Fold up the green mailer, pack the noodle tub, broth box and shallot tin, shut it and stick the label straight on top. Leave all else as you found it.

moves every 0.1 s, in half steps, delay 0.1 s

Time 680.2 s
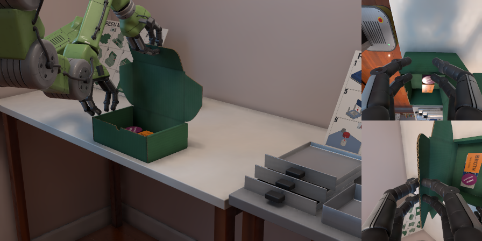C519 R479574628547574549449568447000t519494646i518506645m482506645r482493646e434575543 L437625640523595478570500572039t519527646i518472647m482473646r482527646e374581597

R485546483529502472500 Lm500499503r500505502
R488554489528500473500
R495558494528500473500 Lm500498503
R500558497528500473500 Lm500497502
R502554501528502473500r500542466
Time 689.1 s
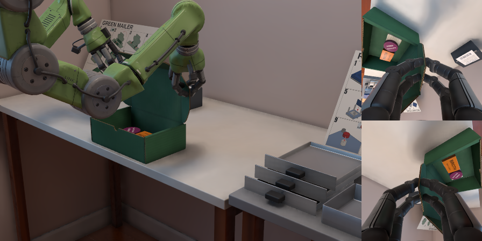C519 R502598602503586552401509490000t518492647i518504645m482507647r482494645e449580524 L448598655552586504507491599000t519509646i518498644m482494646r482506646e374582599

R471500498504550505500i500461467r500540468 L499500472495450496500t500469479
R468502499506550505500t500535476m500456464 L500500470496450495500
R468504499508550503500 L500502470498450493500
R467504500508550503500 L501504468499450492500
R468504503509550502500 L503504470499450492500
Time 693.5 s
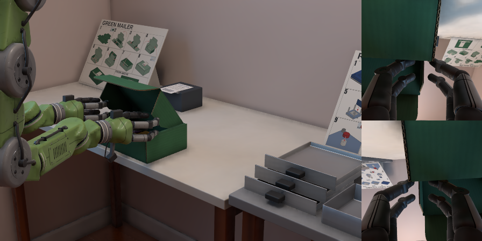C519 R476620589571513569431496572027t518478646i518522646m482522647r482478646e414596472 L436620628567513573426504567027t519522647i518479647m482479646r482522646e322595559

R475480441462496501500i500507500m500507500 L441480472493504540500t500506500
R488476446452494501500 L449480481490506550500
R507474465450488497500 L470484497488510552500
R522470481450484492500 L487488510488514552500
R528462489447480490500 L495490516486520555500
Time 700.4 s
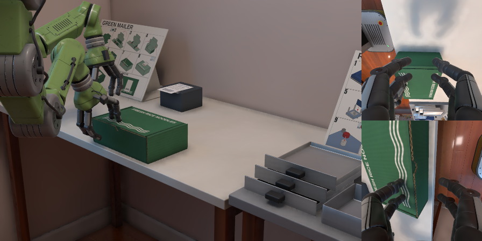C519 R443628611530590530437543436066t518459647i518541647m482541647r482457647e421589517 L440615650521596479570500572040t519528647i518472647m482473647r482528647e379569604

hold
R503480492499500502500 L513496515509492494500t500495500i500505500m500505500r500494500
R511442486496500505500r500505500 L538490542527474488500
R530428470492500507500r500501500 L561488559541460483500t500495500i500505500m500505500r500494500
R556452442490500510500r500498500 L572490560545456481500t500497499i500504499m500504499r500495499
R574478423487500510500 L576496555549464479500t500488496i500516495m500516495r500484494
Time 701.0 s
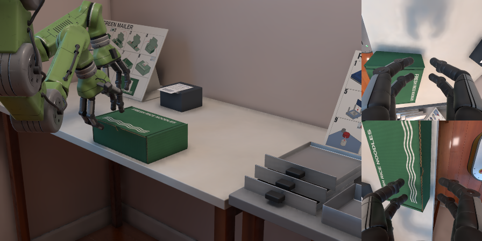C519 R449618605525593527435537434065t518459647i518541647m482541647r482461647e423586516 L451614662532594508550476583029t519522647i518477646m482478646r482522647e381574601

R580492418486500512500 L580504551555476477500t500498499i500503499m500503499r500496499
R580496418485500513500 L583514543561488476500t500493498i500510497m500510497r500489497
R580498418485500513500 L584522539564496478500t500505502i500493503m500493503r500508503
R580498418485500513500 L577528534563504477500t500504502
R580500418483500512500 L567530528561512473500
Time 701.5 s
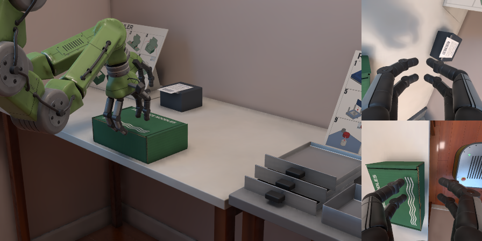C519 R467617585514598516432522430065t518459647i518541647m482541647r482459647e426583510 L471617674543574551534434567017t519517645i518484645m482484645r482515645e383581595

R580500418483500512500 L553534523559520472500
R580498418483500512500 L544538521557526471500i500499500
R563498434487500510500 L530532513544524478500
R531498466 L515516504523514487500
R507498490497500500500
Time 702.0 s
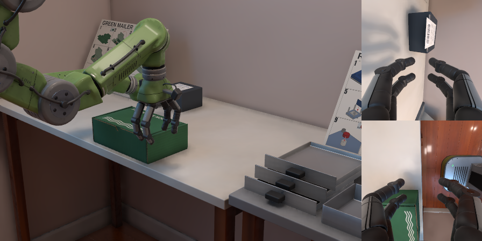C519 R486617566503600505431505428065t518459647i518541647m482541647r482459647e432577510 L484624680566535566525406525026t519521647i518479647m482479647r482521647e382588592

hold
hold
R498498499
hold
R498498499
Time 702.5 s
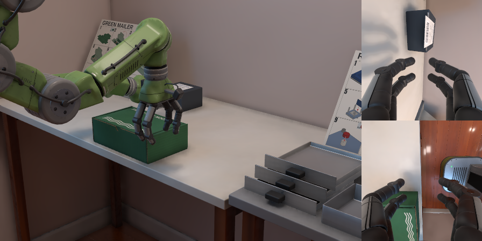C519 R486617566503600504431505428065t518459647i518541647m482541647r482459647e432577511 L484624680567534566524406524026t519521647i518479647m482479647r482521647e382588592

hold
hold
B500501500
R497498500 B503509499
R497498500 B507524498
B511537497
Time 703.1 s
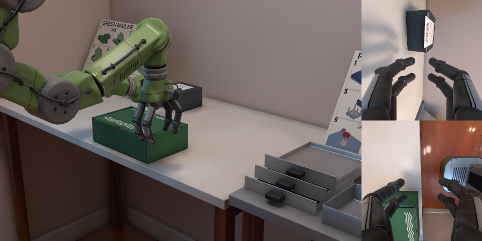C519 R485617567503600505431505428065t518459647i518541647m482541647r482459647e430577514 L484624681567534566524406524026t519521647i518479647m482479647r482521647e380588596

B512542497
B511537498
B507523499
hold
hold
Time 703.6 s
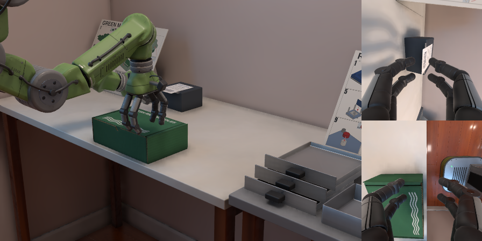C519 R475617585504600503430505429065t518459647i518541647m482541647r482459647e422577527 L474625699567535565524406525026t519521647i518479647m482479647r482521647e372588610

hold
hold
hold
hold
hold
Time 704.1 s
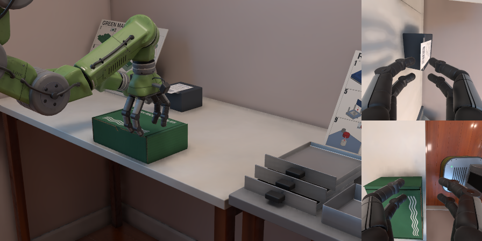C519 R477617581503600504430505429065t518459647i518541647m482541647r482459647e422577527 L477624695567534566525406524026t519521647i518479647m482479647r482521647e373588609

hold
hold
hold
L516512515
L532524534t500497500i500503500m500503500r500497500
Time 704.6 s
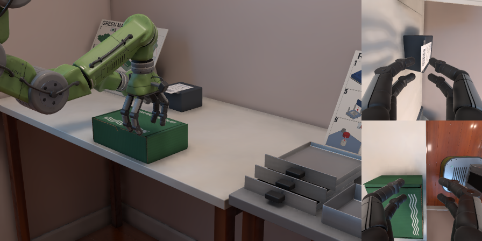C519 R477617581503600504430505429065t518459647i518541647m482541647r482459647e422577527 L476625696567534566524406524026t519521647i518479647m482479647r482521647e375587610

L536518539t500495500i500505500m500505500r500495500
L530508530t500495500i500505500m500505500
L520500517t500495500i500505500m500506500r500495500
L508498506t500495500i500505500m500505500r500495500
L500498500t500495500i500505500m500506500r500495500
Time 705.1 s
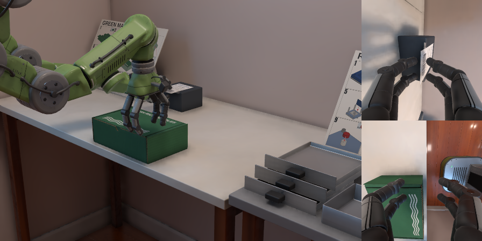C519 R477617582503600504430505429065t518459647i518541647m482541647r482459647e422577527 L484628704567534566524406524015t519515647i518484647m482484647r482516647e384581618

Lt500495500i500505500m500506500r500495500
Lt500495500i500505500m500506500r500495500
Lt500495500i500505500m500506500r500495500
Lt500495500i500505500m500505500r500495500
L498496499t500499499i500501499m500502499r500499499
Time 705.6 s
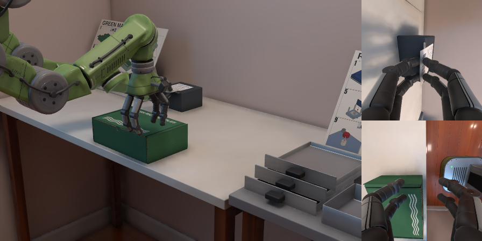C519 R476617582503600504430505429065t518459647i518541647m482541647r482459647e422577527 L484628704567534566524406524000t519507647i518492647m482493647r482509647e384580619

Lt500487493i500519490m500520489r500481490
L498494499t500475484i500535476m500536474r500466476
L495484496t500468477i500543465m500544463r500457465
L492472494r500459467
L492462491i500541467m500542465
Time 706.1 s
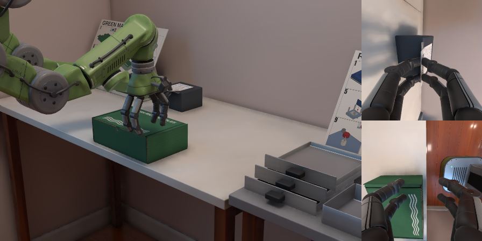C519 R477617582503600504430505429065t518459647i518541647m482541647r482459647e422577527 L484626704567535566525406524000t519504645i518495645m482496646r482506645e383580618

L490460490t500471479
L490460490i500541466
L489462492
L487456490
L485448486
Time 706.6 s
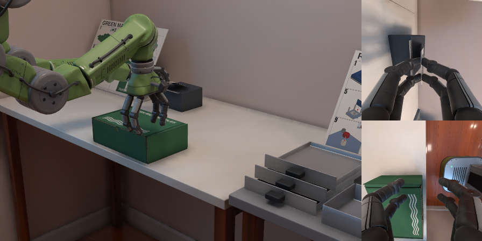C519 R476617582503600504430505429065t518459647i518541647m482541647r482459647e422577527 L482616702567535565525406524000t519504645i518495645m482496646r482506645e378583614

L485444484
L485448484
L490466490
L495488496
hold
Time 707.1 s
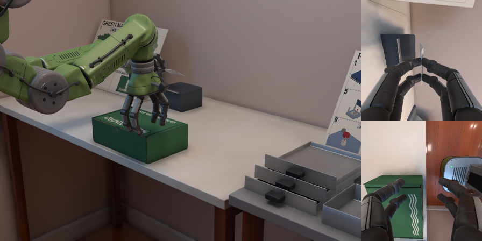C519 R476617581503600504430505429065t518459647i518541647m482541647r482459647e422577527 L479605698567534565525406524000t519504645i518495645m482496646r482506645e375584611

hold
hold
hold
L496496499
hold
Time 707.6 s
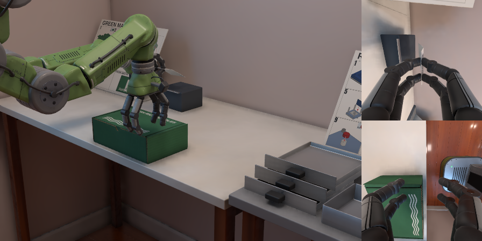C519 R477617582503600504430505429065t518459647i518541647m482541647r482459647e422577527 L479606699567534565524406524000t519504645i518495645m482496646r482506645e375584611

hold
hold
R533494512499500502500t500506500i500494500m500494500r500506500 L489498452
R565490526498500503500t500511500i500489500m500489500r500511500 L479498402
R582486531496500502500t500512500i500488500m500488500r500512500 L474500381
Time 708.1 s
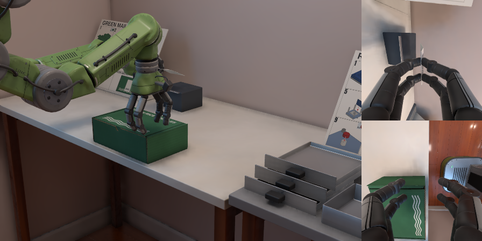C519 R483616584502600503430503429056t518464647i518536647m482536647r482464647e428575532 L477606689567535565525406524000t519504645i518495645m482496646r482506645e370587605

R582488531496500502500t500512500i500488500m500488500r500512500 L476496382
R582486531t500512500i500488500m500488500r500512500 L475498379
R576486529499500502500t500512500i500488500m500488500r500512500 L475500379500498500500
R547490518t500511500i500487500m500488500r500512500 L474498381
R517494508t500505499i500492498m500493498r500507498 L476496382
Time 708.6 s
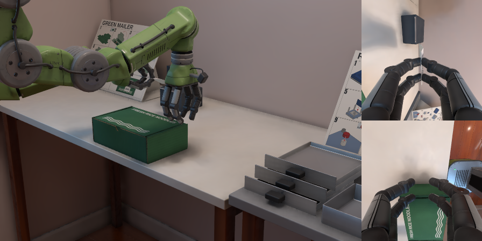C519 R502614592499600500430499429019t518483647i518518647m482519647r482482647e445568544 L470605658567535566525406525000t519504645i518495645m482496646r482506645e356593591

Rt500516493i500477490m500477490r500523490 L474498381
Rt500502500i500498500m500497500r500503500 L473498380501498498500
Rt500508497i500488496m500489496r500512496 L474498381
R498500499t500495503i500507504m500506504r500493504 L477500380
L477500380
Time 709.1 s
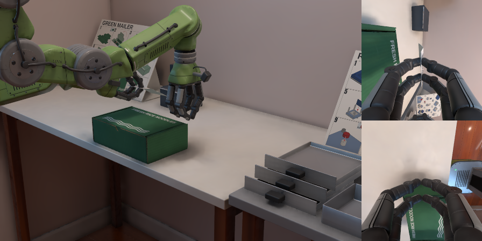C519 R503613592500600500430500429000t518492644i518506644m482507644r482493644e445568544 L464605627566534567524406524000t519504645i518495645m482496646r482506645e346594585

Rm500506503r500494503 L478500389
L484498431
L492498474
hold
L498500499
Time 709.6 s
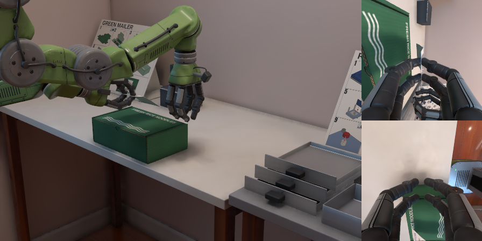C519 R503614591500600500430500429009t518487646i518512646m482513647r482487647e445568544 L461605612566534567524406524000t519504645i518495645m482496646r482506645e344594584

hold
hold
R496498499
hold
hold
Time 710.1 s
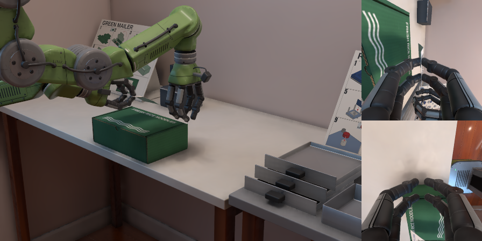C519 R502614592500600500430500429009t518487646i518512646m482513647r482487647e445568544 L461605612566534567524406524000t519504645i518495645m482496646r482506645e344594584

R497498500
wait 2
R491496546 L502508504
R483494590 L504518508
R464494608 L504524511
R445498601 L504524508
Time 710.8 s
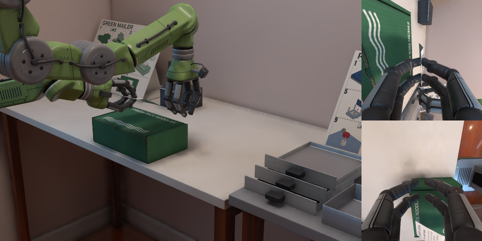C519 R500613603499600500430500429009t518487646i518513646m482513647r482487647e446567549 L462608613566534567524406524000t519504645i518495645m482496646r482506645e345595584

R426502589 L500524503
R415508577 L497522500
R409520565 L497514498
R413530553
R443534530 L498504499m500542464r500460469
